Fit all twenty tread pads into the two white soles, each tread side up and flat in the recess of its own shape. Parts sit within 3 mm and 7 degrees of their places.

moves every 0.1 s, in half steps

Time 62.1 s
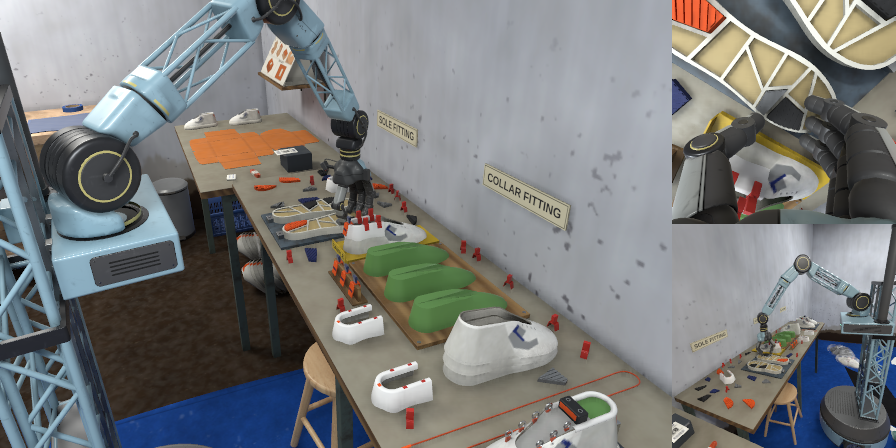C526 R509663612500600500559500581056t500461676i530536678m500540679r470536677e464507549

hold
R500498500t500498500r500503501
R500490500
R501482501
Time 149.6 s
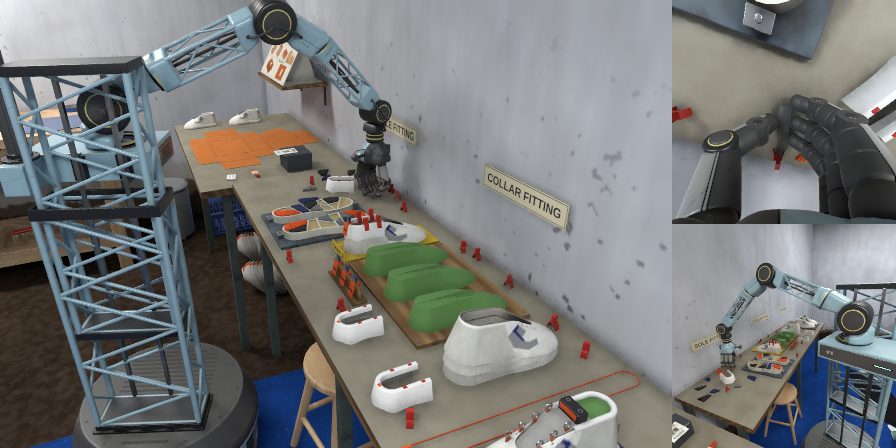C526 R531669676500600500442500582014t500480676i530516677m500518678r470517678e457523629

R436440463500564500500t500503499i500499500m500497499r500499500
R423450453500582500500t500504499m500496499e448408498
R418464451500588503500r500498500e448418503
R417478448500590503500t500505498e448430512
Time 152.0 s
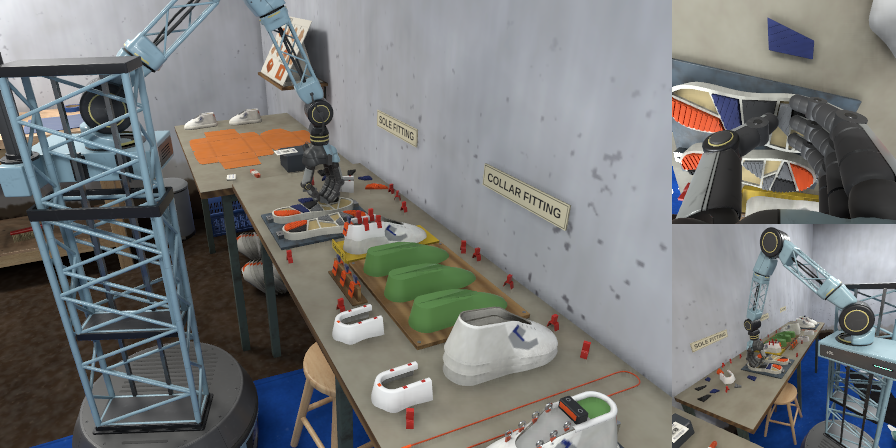C526 R486663649500600500586500551014t500480676i530515678m500518678r470517678e433492637

Rt500501500i500499500m500499500r500499500
Rt500499500i500501500m500501500r500501500
hold
Rt500499500i500502500m500501500r500501500
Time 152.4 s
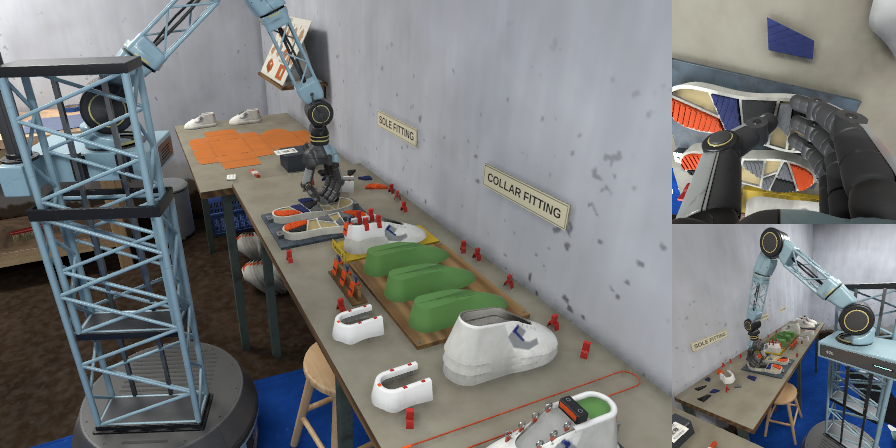C526 R486663649500600500586500551016t500479676i530516678m500519679r470518678e433492637

Rt500499500i500502500m500501500r500502500
Rt500496500i500504500m500504500r500504500
Rt500494500i500505500m500506500r500505500
Rt500496500i500505500m500504500
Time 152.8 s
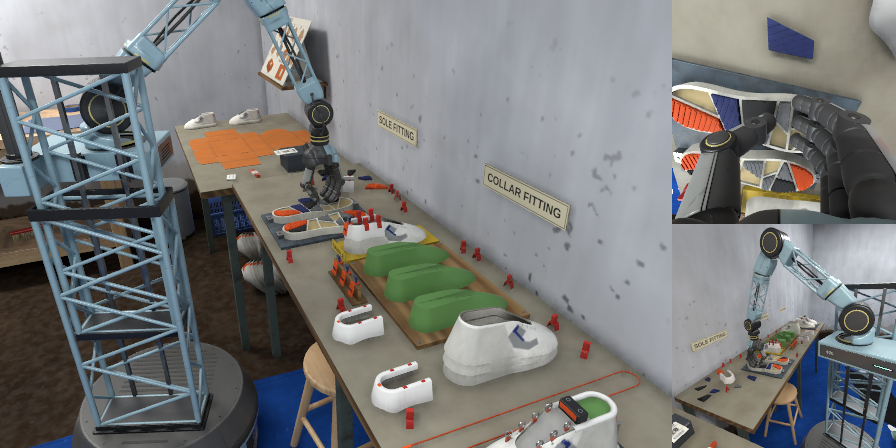C526 R486663649500600500586500551022t500476676i530520678m500522679r470521678e433492637

Rm500501500
hold
R500492500
R501482501
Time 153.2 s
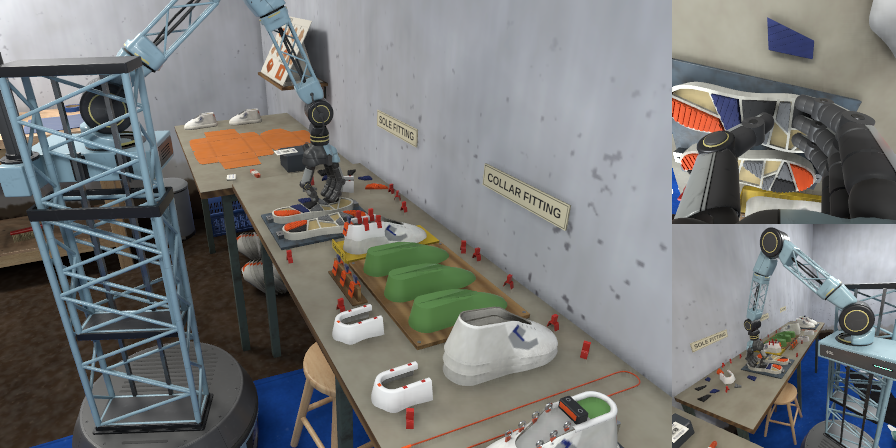C526 R486663649500600500586500551026t500474676i530523678m500523679r470523678e433491637

R510476512500492500500
R524476527500484500500i500501500m500501499r500501499
R544478549500470500500t500496500i500505501m500505500r500504500
R560480567500460500500t500492500i500508500m500508500r500508500
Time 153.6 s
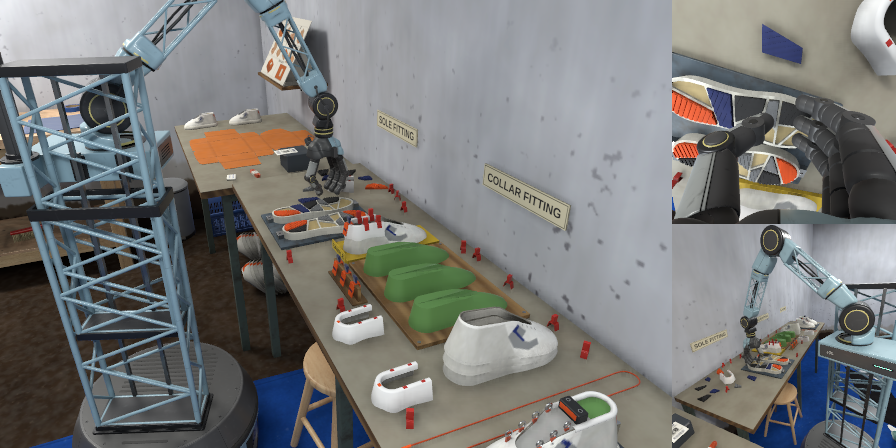C526 R491658654500600500580500561027t500474676i530524678m500524678r470524678e432490638

R574482582500452500500t500490499i500510500m500510500r500510500
R578482589500448500500
R581484592501446499500t500495500
R581484592501448499500t500498500
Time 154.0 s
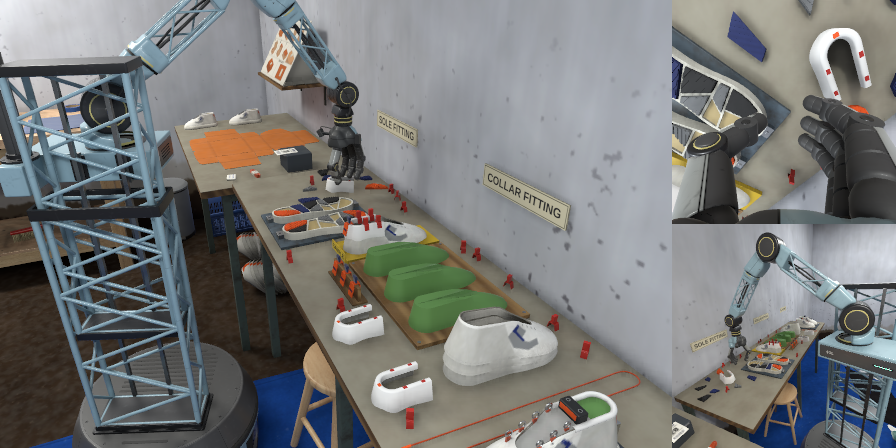C526 R507654672500600500552500585046t500464676i530533678m500534678r470534678e437498641

R580488591501448499500
R580490591501446499500
R577492585501450499500
R571492577501456499500
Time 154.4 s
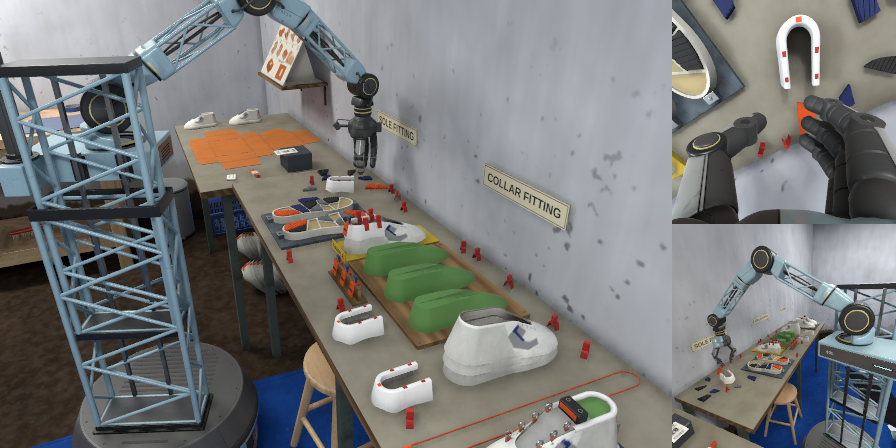C526 R524651691500600500517500599047t500464676i530534678m500534678r470534678e445511645

R552494559501466499500
R535498541501476499500
R516500521501488499500
R504504507
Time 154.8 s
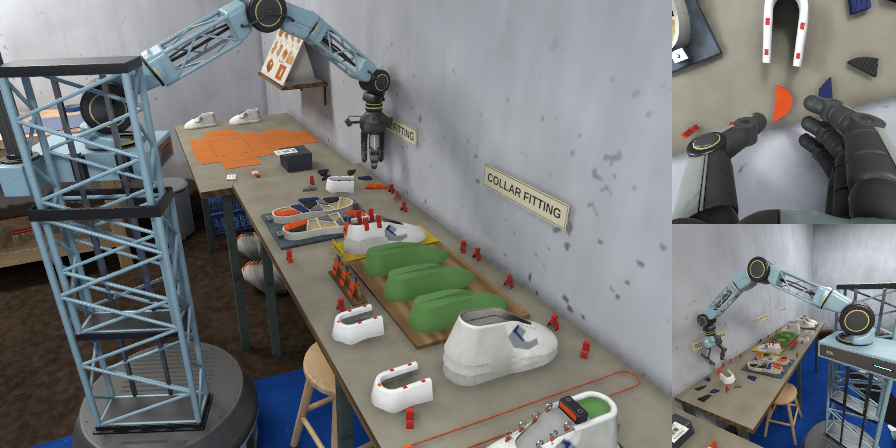C526 R532651700499600500499500600047t500464676i530534678m500534678r470534678e449520648

R500502500
hold
hold
hold
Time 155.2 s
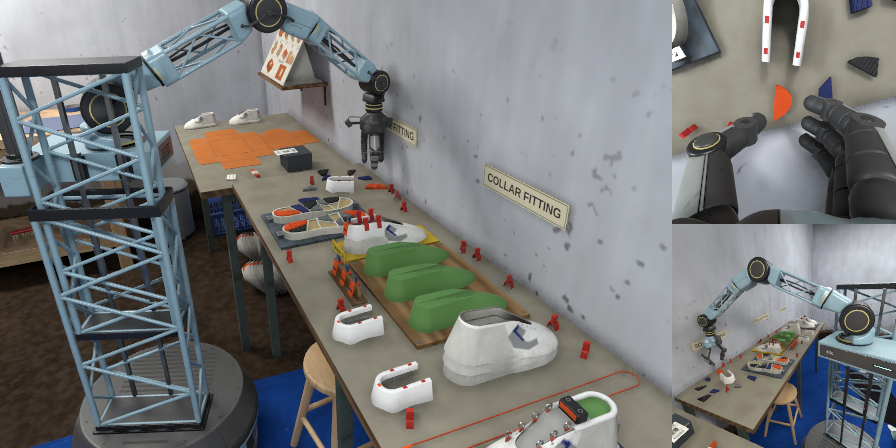C526 R532651700500600500499500600047t500464676i530534678m500534678r470534678e449520648

R500514500500498500500
R501530499500496500500
R500554497500494500500
R500566497
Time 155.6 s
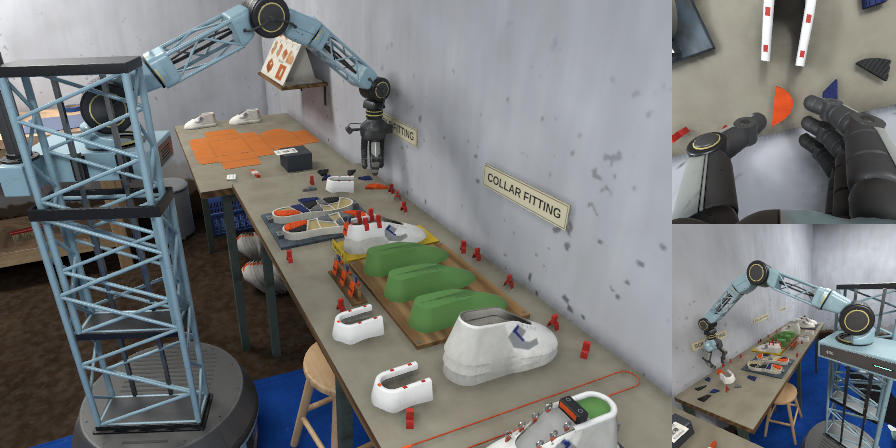C526 R532659700500600500495500600047t500464676i530534678m500534678r470534678e451524649

R500560497500496500500
R500540500
R500520500
R500510500
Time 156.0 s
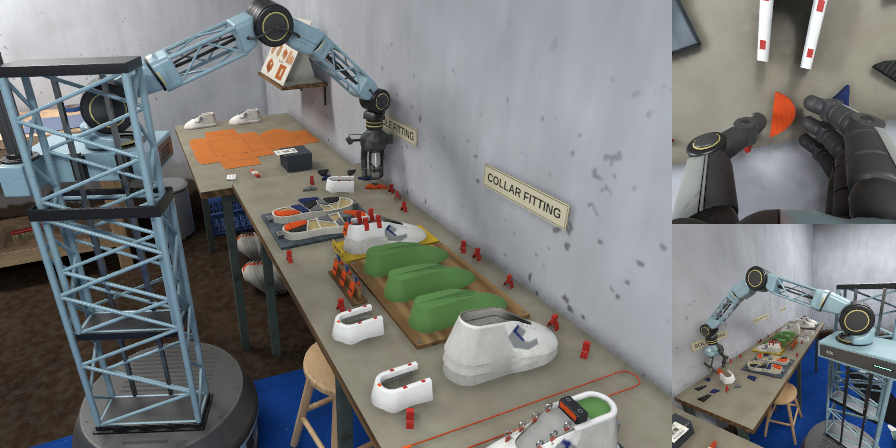C526 R532667700500600500494500600047t500464676i530534678m500534678r470534678e453530650

R500504500
hold
hold
R499510499
R499524499500502500500
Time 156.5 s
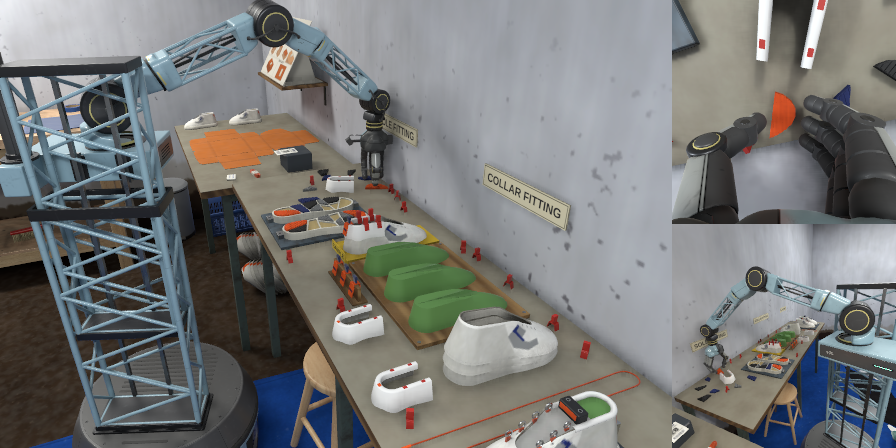C526 R532668699500600500494500600047t500464676i530534678m500534678r470534678e453530650

R499528499
R500520500
R499512499
R499508499
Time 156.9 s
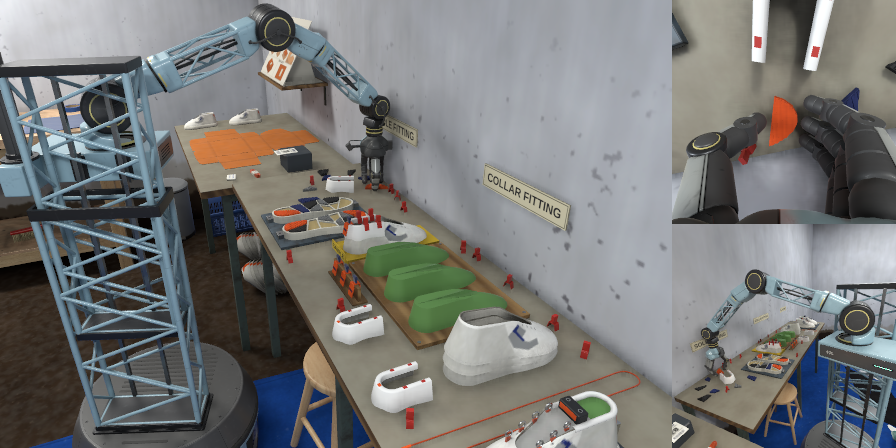C526 R532672699500600500495500600047t500464676i530534678m500534678r470534678e454533650

R500504500
hold
Rt500503500i500497500m500497500r500497500
Rt500507500i500493500m500493500r500494500
Rt500510500i500490500m500490500r500490500
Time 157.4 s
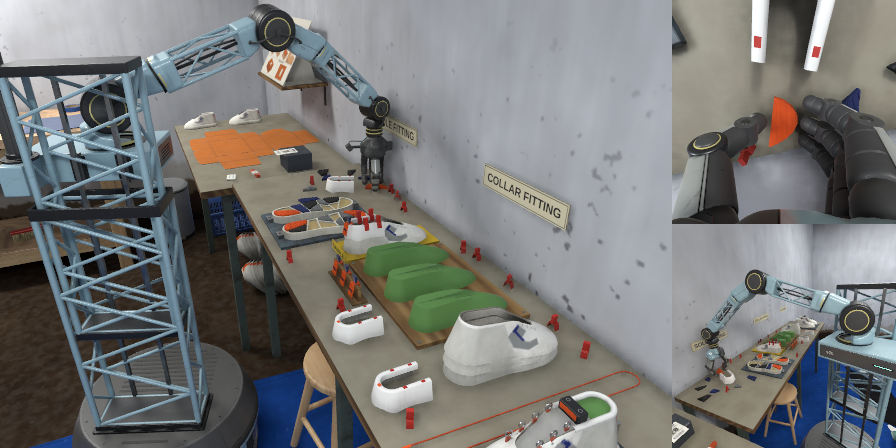C526 R532673699500600500495500600042t500466676i530531678m500532678r470532678e454533650

Rt500502500i500499500m500499500r500499500
Rt500505499i500498500m500498500r500498500
R499504501t500506498i500498499m500498499r500498499
Rm500497499
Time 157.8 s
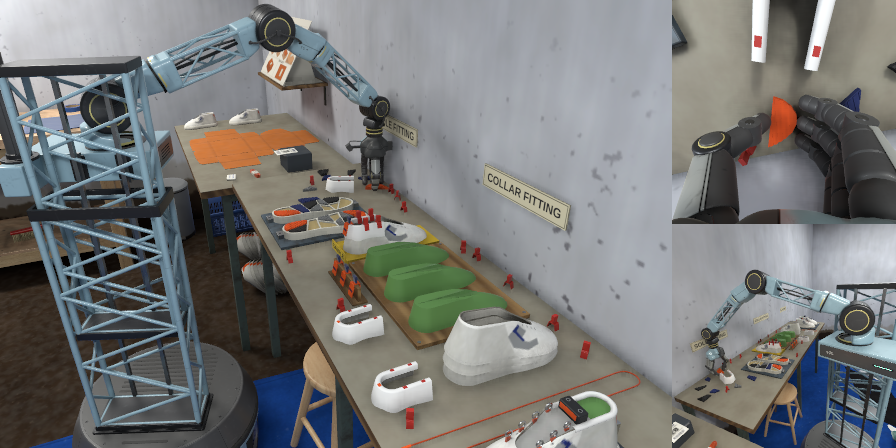C526 R532673699500600500495500600033t500471675i530527678m500528678r470527678e454533651

hold
Rm500497500r500499500
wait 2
R496480496500504500500
R491458486500512500500
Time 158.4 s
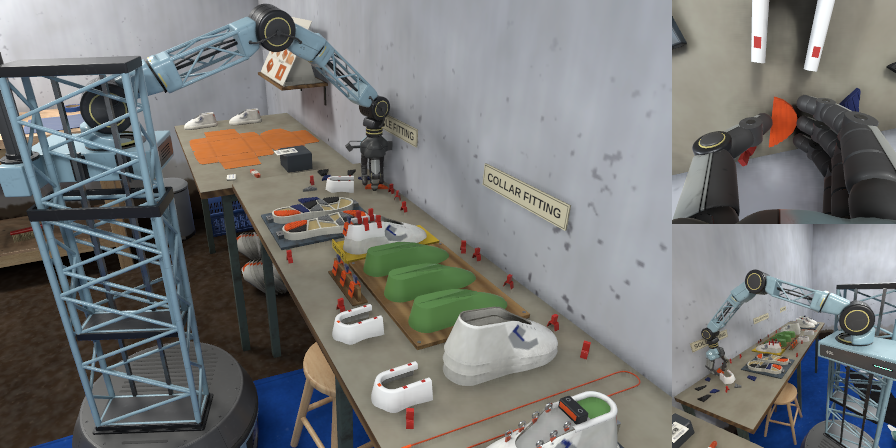C526 R532672699500600500496500600033t500472675i530525677m500528678r470525677e454532650

R480434462500534500500i500499500m500495499
R467428436500558500500
R458436419500576500500t500503500
R450454410499584501500
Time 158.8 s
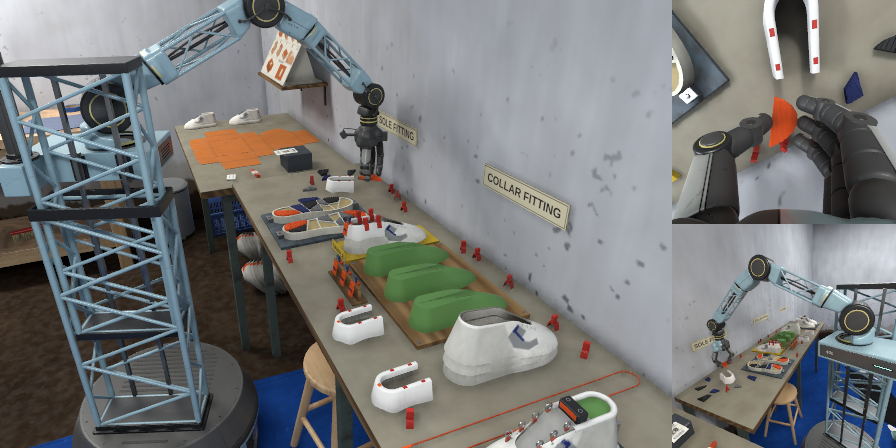C526 R526659688501600501532499595032t500472675i530524677m500528678r470525677e447515646

R450472407499588501500r500499500
R449484406499588501500t500504499i500499500
R449494406499588501500m500494498
R450502407499588501500r500499500
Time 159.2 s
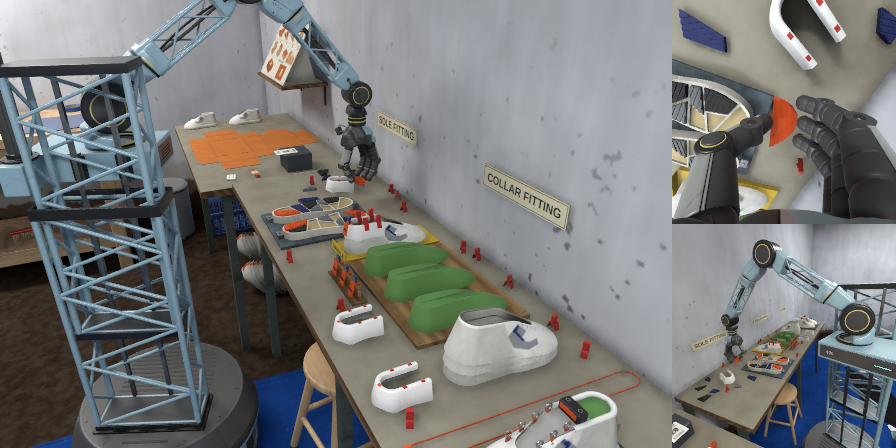C526 R515655668501600500582499557032t500473675i530523677m500528678r470524677e439501644

R453514410499584501500
R458522419499576501500
R467528439499556501500
R480528462500536500500
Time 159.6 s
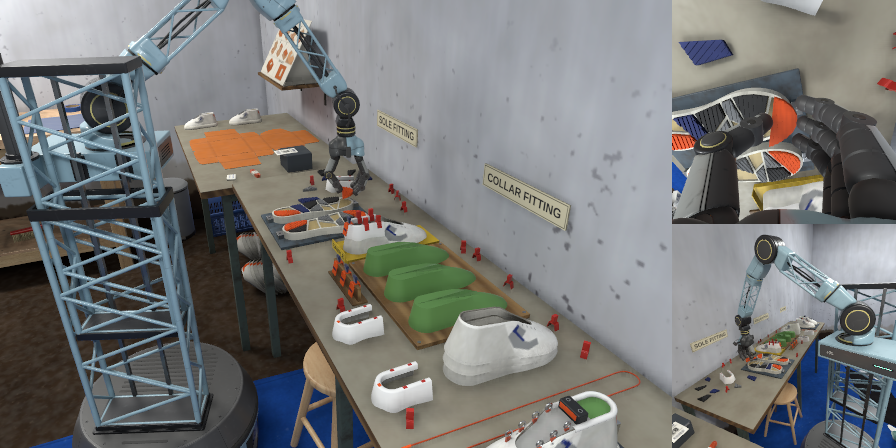C526 R506659652500600500600500506032t500472675i530523677m500528678r470524677e436498643

R491520483500516500500
R497510494
R499504501499500501500
hold
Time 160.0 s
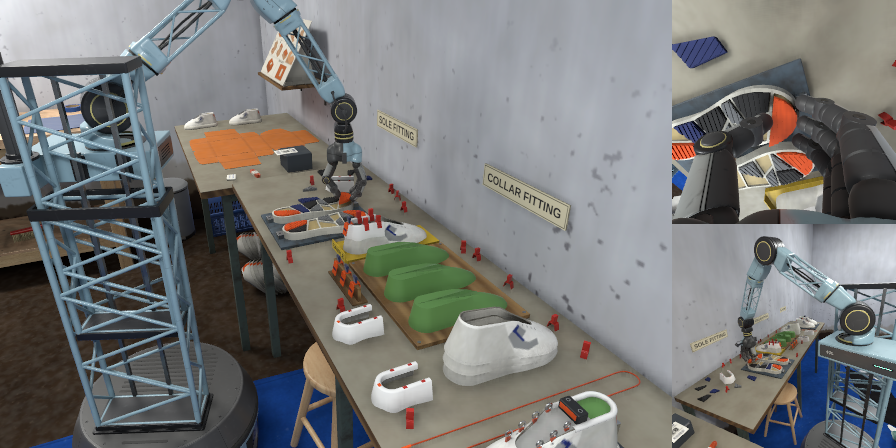C526 R505662650500600500600500499032t500472675i530523677m500528678r470524677e437499643

hold
hold
R499502499
R500506500
R500506500
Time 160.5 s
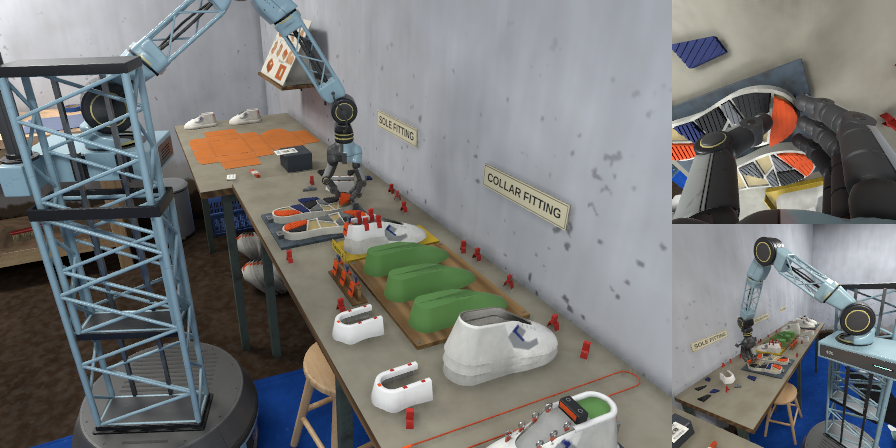C526 R505662650500600500600500499032t500472675i530523677m500528678r470524677e437500644

hold
R499500499
R499502499t500503499m500496499
Rt500501500m500499500
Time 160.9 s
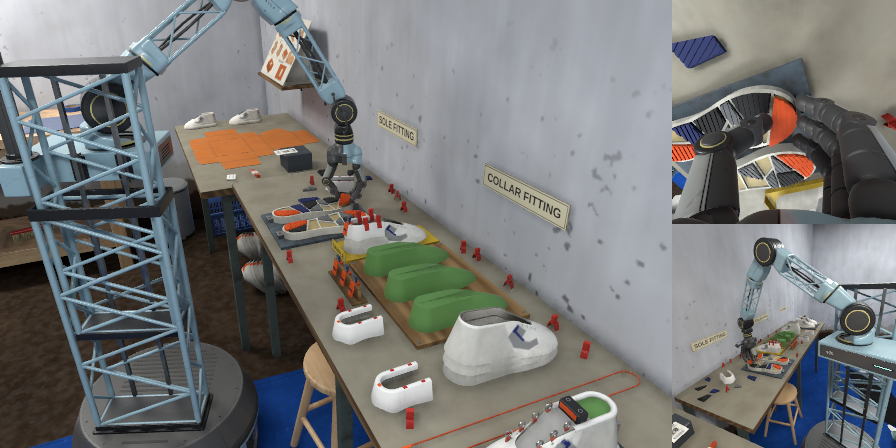C526 R505663650500600500600500499032t500472675i530523677m500528678r470524677e438500644

R500500500t500499500m500501500
Ri500501500r500501500
Rt500499500i500502500m500501500r500502500
Rt500498500i500504500m500501500r500503500
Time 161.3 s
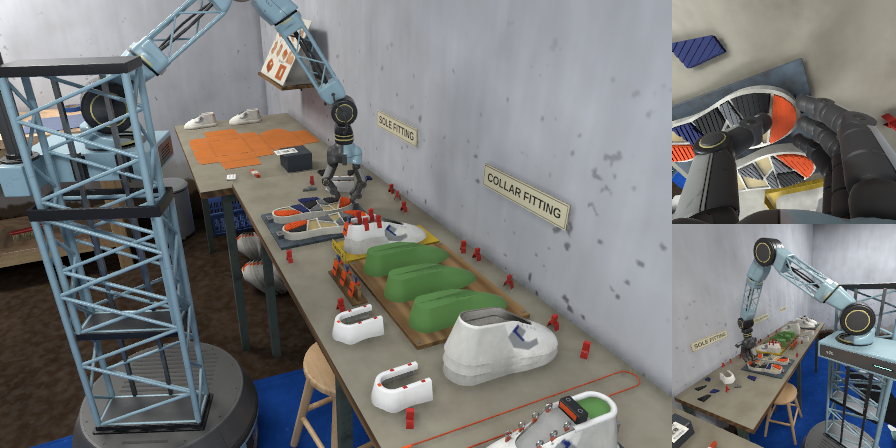C526 R505663650500600500600500499034t500472676i530524677m500529678r470524677e438500644

Rt500495500i500507501m500504500r500506501
Rt500495500m500503500r500506501
Ri500505501
Rr500503500
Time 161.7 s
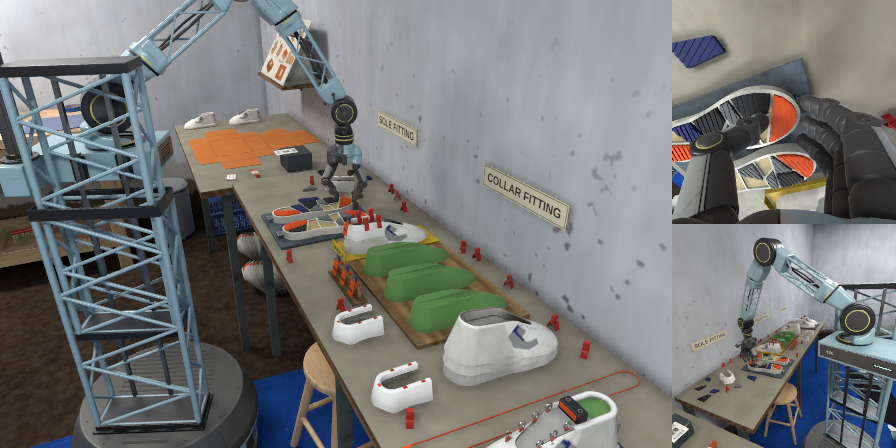C526 R505663650500600500600500499042t500467676i530531678m500532678r470531678e438500644

R500498500t500499500
R500492500r500501500
R500482503
R505476518500488500500
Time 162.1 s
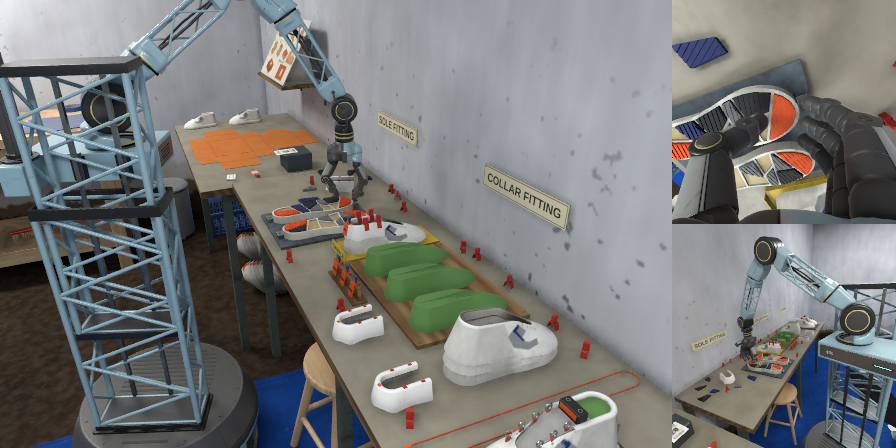C526 R505661650500600500600500499042t500466676i530532678m500532678r470532678e437499644

R511476541500470500500t500501500i500498500m500498500r500499500
R520478573500446500500i500499500m500499500r500500501
R528480599500428500500t500504500i500498500m500498500r500498500
R531482616500416500500t500501500r500499500
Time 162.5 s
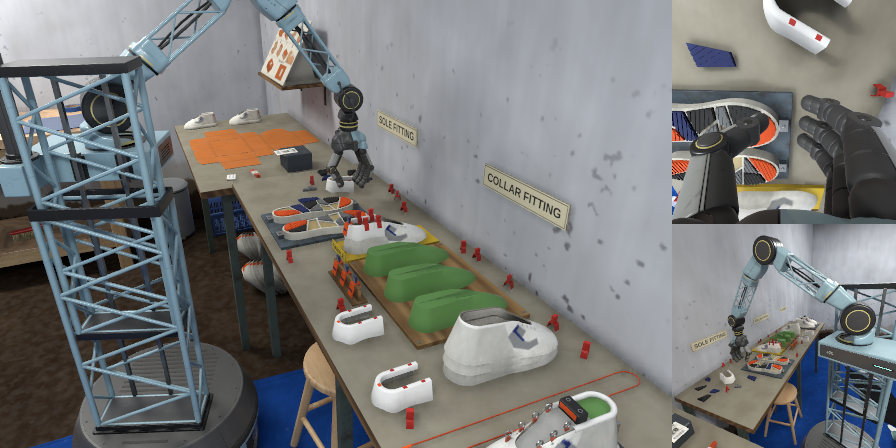C526 R510656666500600500591500540039t500468676i530530678m500531678r470531678e436499646

R533484623500410500500
R534484625501410499500t500503499i500497499m500497499r500497499
R533486623503410500500t500500501i500499500m500499500r500499500
R534486622503410500500t500503500i500498500m500498500r500498500
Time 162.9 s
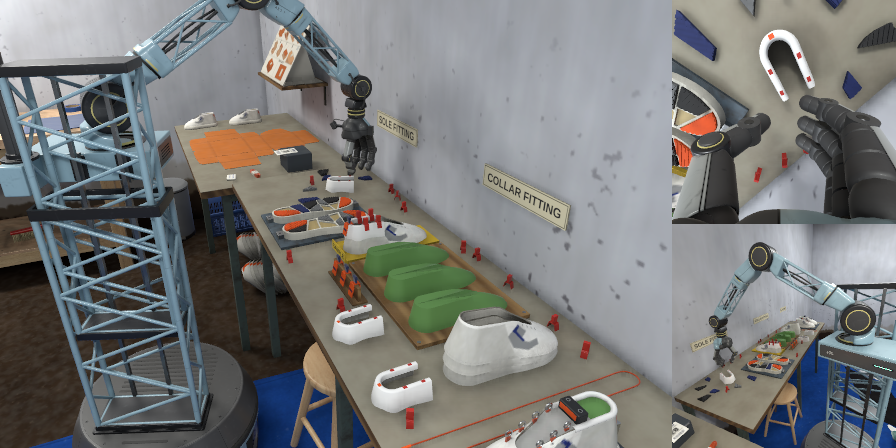C526 R517653692500600500548500588036t500469676i530528678m500529678r470529678e440506650

R534488622501410499500t500505499i500498500m500497500r500498500
R531492619501414499500t500501500i500501500m500499500r500499500
R527494609500420500500t500499500i500501500
R523496584501438499500m500501500
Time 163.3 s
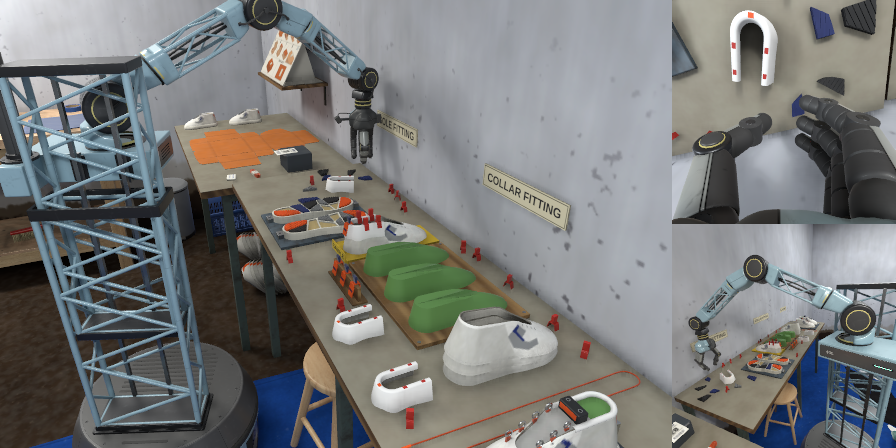C526 R523651716499600499489501599033t500471675i530528678m500528678r470528678e445519656

R516496556501458499500
R507500528503478500500
R503504508
hold
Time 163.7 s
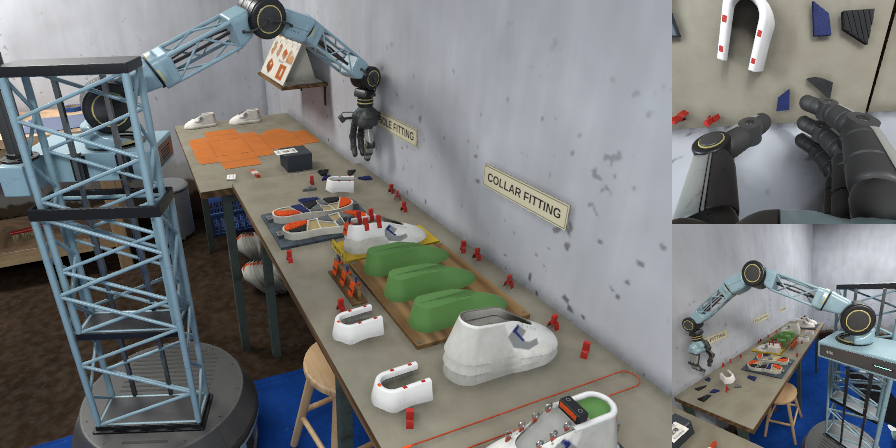C526 R525651721499600500475500597034t500470676i530528678m500528678r470528678e447525658

hold
hold
hold
R500514500500502500500
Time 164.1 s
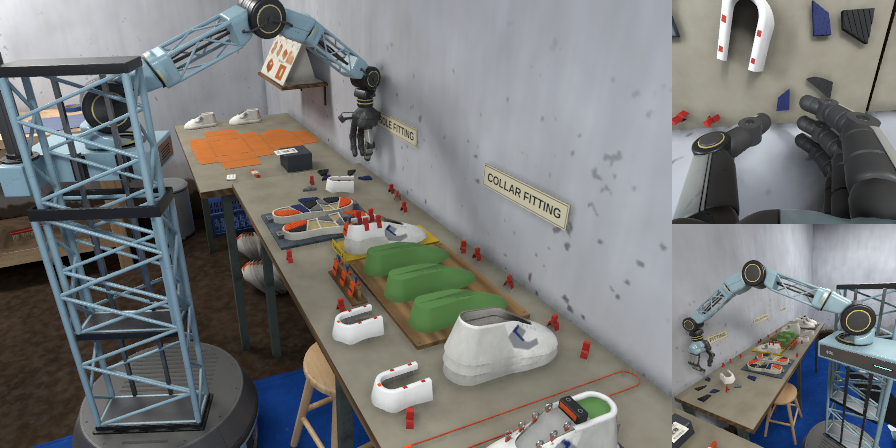C526 R525651721500600500475499597034t500470676i530528678m500528678r470528678e447525658

R500530500500504500500
R500554500
R500566500499502499500
R500558500499502499500
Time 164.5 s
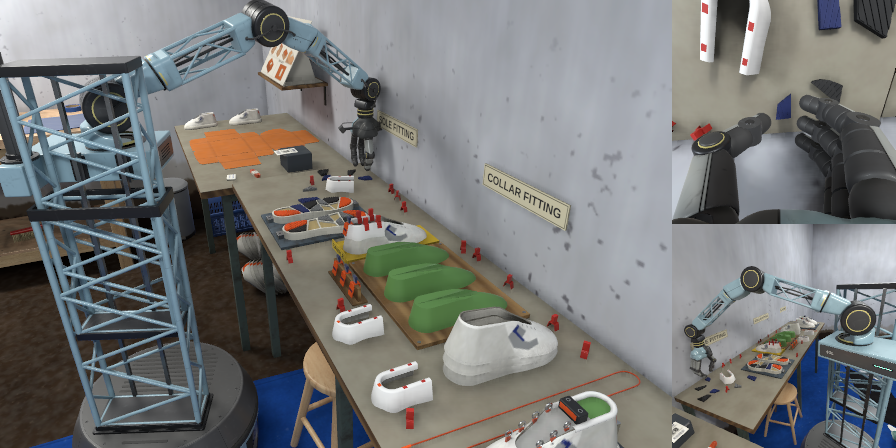C526 R525663721500600500477500597035t500470676i530528678m500528678r470528678e448531660

R499540501
R500520500
R499510499
hold
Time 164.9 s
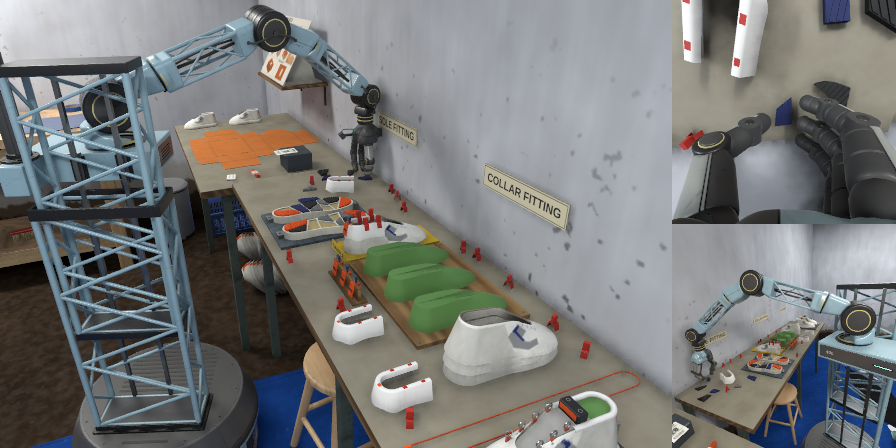C526 R525667721500600500478500598035t500470676i530528678m500528678r470528678e449534661

R499500499
hold
R500500500
R500502500
R500512500
R499522499
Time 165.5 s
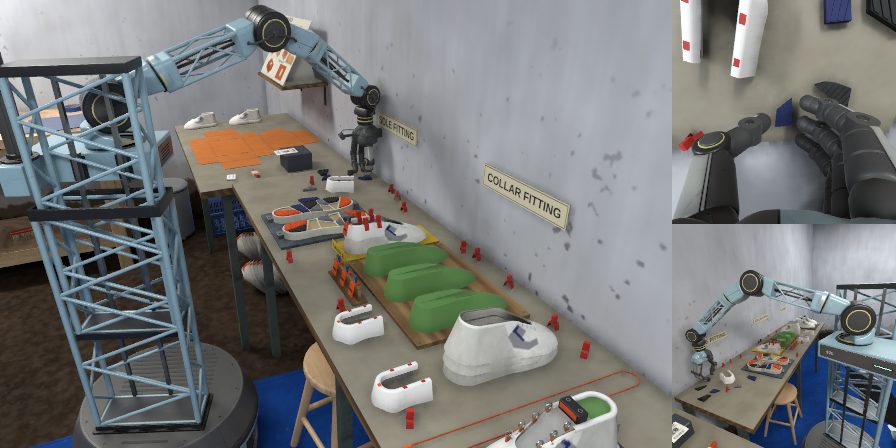C526 R525668721500600500478500598035t500470676i530528678m500528678r470528678e449535661

R500526500
R500520500
R500514500
R500508500
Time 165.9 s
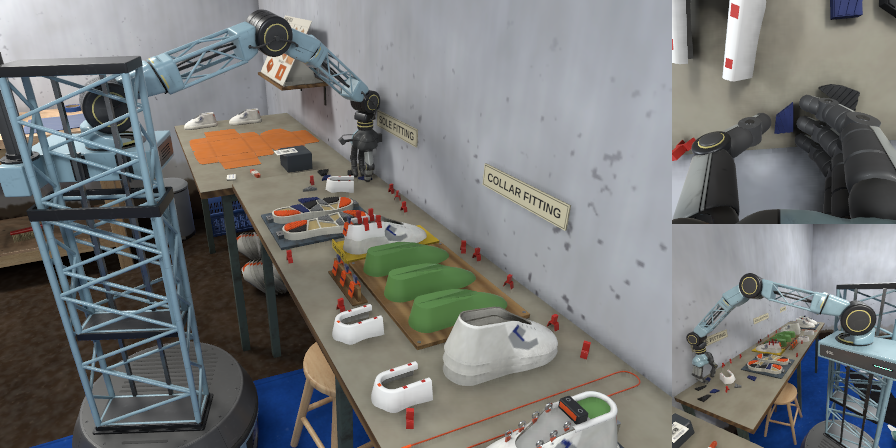C526 R525673721500600500478500598035t500470676i530528678m500528678r470528678e450538662

R500504500
hold
Rt500503500i500497500m500497500r500497500
Rt500506500i500493500m500494500r500494500
Rt500510500i500490500m500490500r500491500
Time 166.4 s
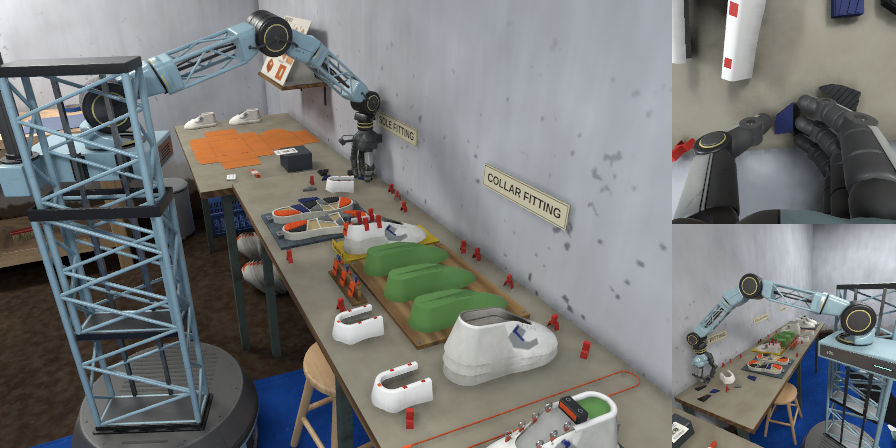C526 R525673721500600500478500598028t500473676i530524678m500524678r470525678e450538662

Rt500501500i500499500m500500501r500500501
Rt500504499i500499500m500498500r500499500
Rt500506498i500498499m500498499r500498499
hold
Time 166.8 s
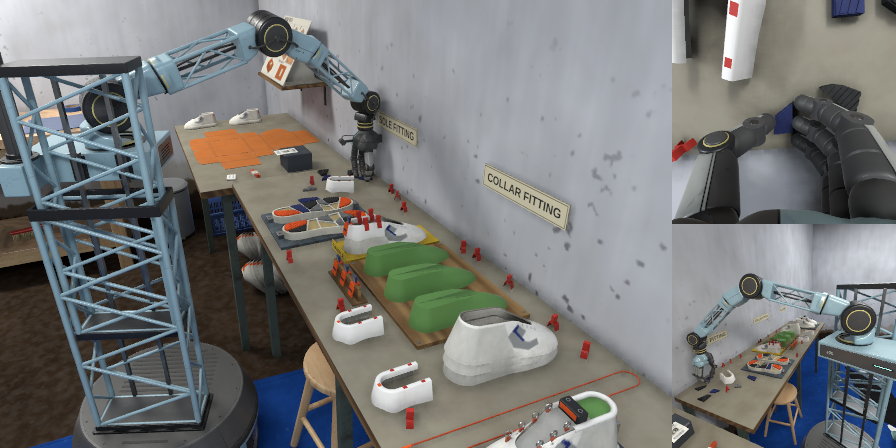C526 R525673721500600500478500598021t500477675i530521678m500521678r470521677e450538662

hold
R497482494501508501500m500497499e501484487
R494460486500520500500e494460483
R490440466500544500500e482434481
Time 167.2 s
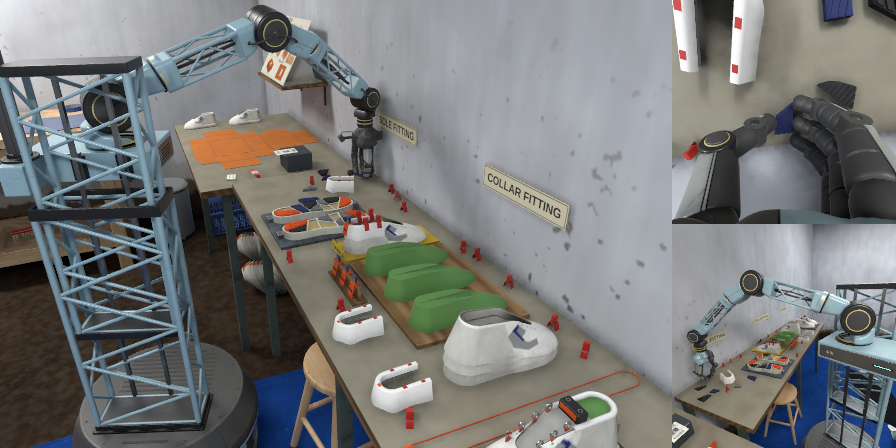C526 R525668719500600500488500599021t500478675i530520677m500522678r470520677e450535660

R484440450500568500500e474424487
R484448435500582500500r500499500
R482458431499586501500
R481468433499588501500m500496499
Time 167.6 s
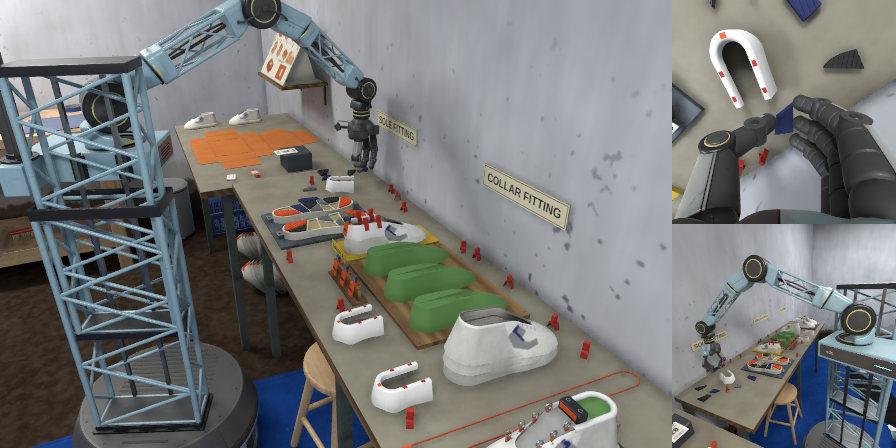C526 R521658706500600500545500589021t500478675i530520677m500522678r470519677e444519657

R481474433499590501500
R481478433499590501500
R482480431500590500500
R481484433500588500500
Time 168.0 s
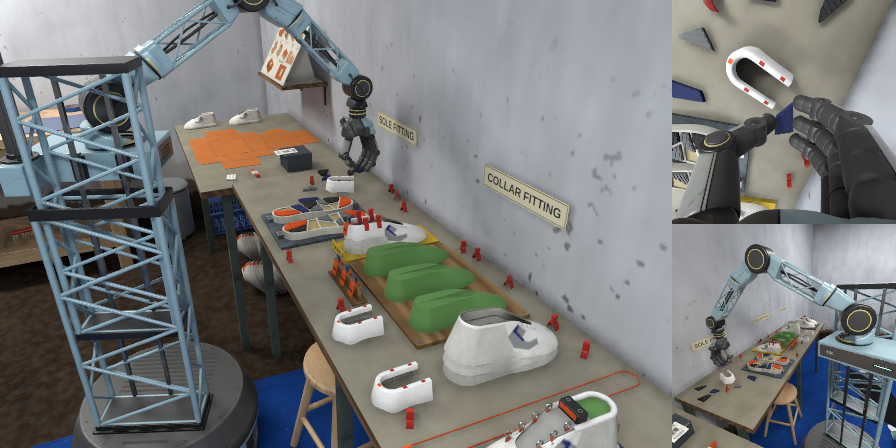C526 R517653692501600501590499543021t500478675i530520677m500522678r470519677e438509657

R481486433499588501500
R481490433499588501500
R481492433499590501500
R481492433499590501500
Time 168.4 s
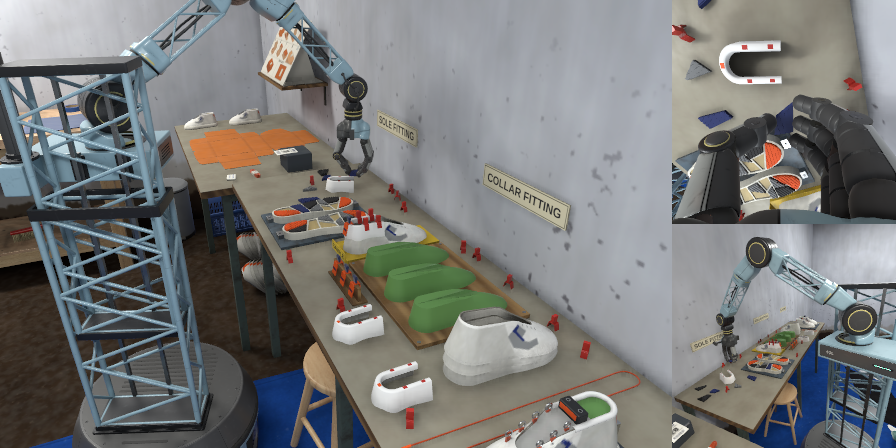C526 R513651678500600501598500480021t500478675i530520677m500522678r470519677e432502658

R481492433499588501500
R481496433497588500500
R481498433497588500500
R482498434500588500500
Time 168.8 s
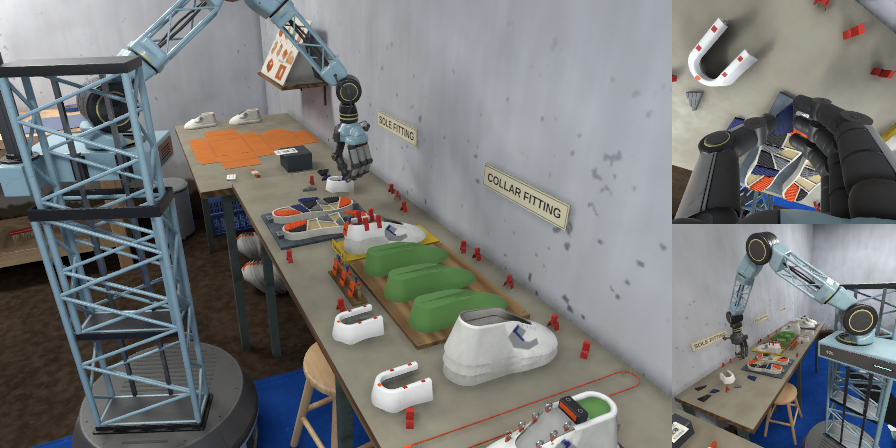C526 R509650664500600500567500425021t500478675i530520677m500522678r470519677e428499660

R482500431500588500500
R482502431499588501500
R479504434497588500500
R479506434497590500500
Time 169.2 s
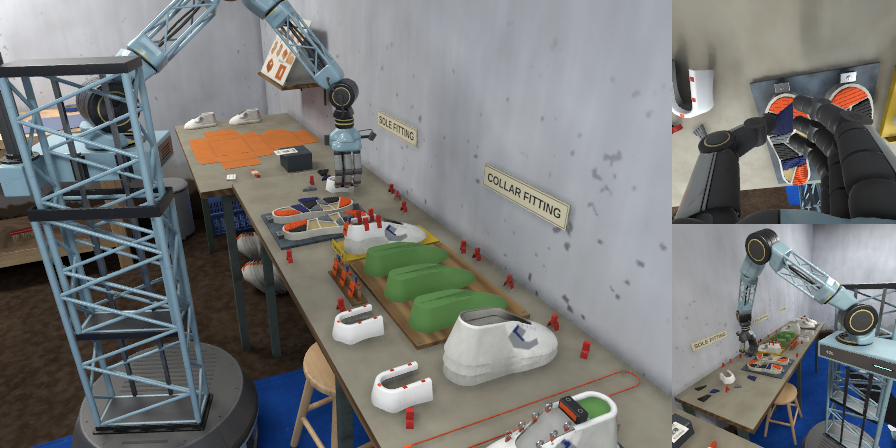C526 R505651650500600500508500400021t500478675i530520677m500522678r470519677e426498661

R481506433500590500500
R482508431500588500500
R482510431499588501500
R481514433497588500500
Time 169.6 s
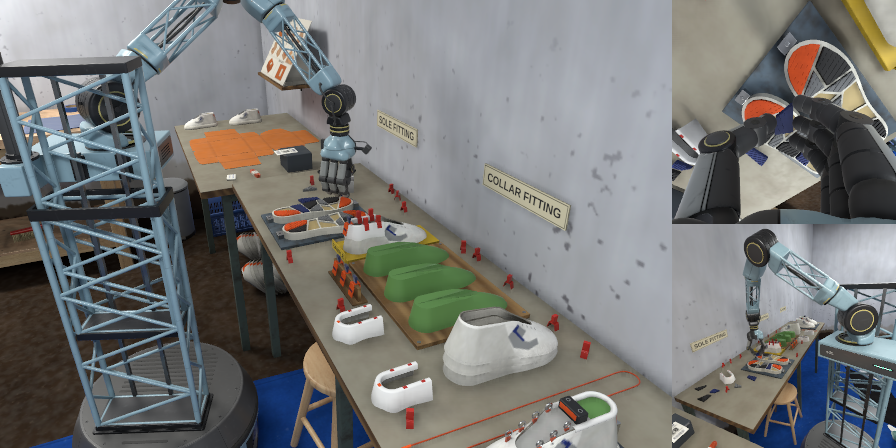C526 R501653635500600500446500416021t500478675i530520677m500522678r470519677e426500663

R482518434497588500500
R481524436497584500500
R484528441500576500500
R487530455500558500500
